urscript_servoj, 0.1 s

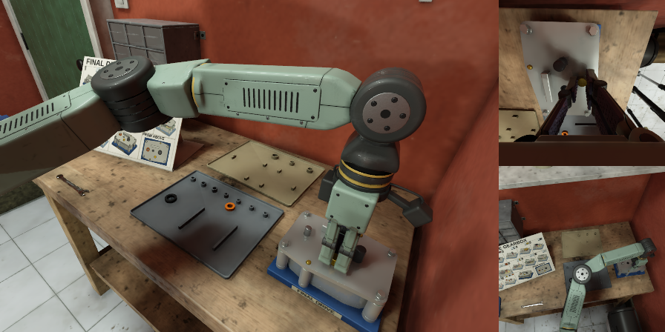R joints 23 110 93 66 71 95 6, 557 -524 101, 0 0 -100, -99 11 0, 13. Torso joints 616. Base. Camera 250 -512 432, 76 37 -54, 46 -89 4
servoj([0.4046, 1.9123, 1.6248, 1.1603, 1.2324, 1.6557, 0.1106])
rq_move(226)
set_torso([0.616])
set_base([0.000, 0.000, 0.0000])

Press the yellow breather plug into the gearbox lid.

servoj([0.4019, 1.9046, 1.6287, 1.1680, 1.2368, 1.6466, 0.1078])
rq_move(239)
set_base([0.000, 0.000, -0.0003])
